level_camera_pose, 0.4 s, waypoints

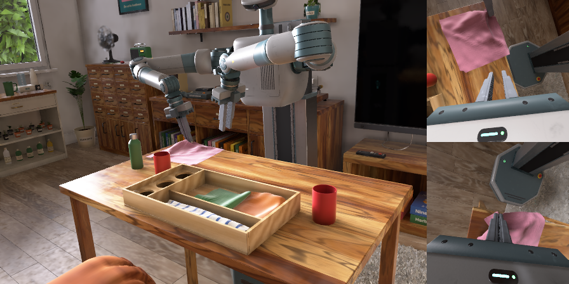R -138 437 1557, 25 97 -3, 81 -22 -54, 2. L 26 333 1349, -13 95 28, 76 -9 65, 24. Base. Camera 460, -2 28 96, 100 6 0
R465609639525597497581478446002 L507583587487595528576491565024 B500500500

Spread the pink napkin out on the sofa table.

R466610640525597497581477446004
